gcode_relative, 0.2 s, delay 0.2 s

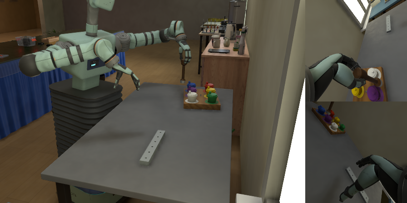R 510 -237 216, 0 0 -100, 82 57 0, 81, tips 13 -10 103, 18 89 104, 3 90 105. L 544 242 254, 0 -1 -100, -92 40 0, 26, tips 13 -18 105, 20 -56 105, 5 -56 105. Base. Camera 1241 -1113 575, -52 78 -35, 83 56 0

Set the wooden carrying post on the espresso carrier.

T2 G91 G1 X24.2 Y28.6 Z-3.0 A0.1 B0.2 C10.7 S11.1
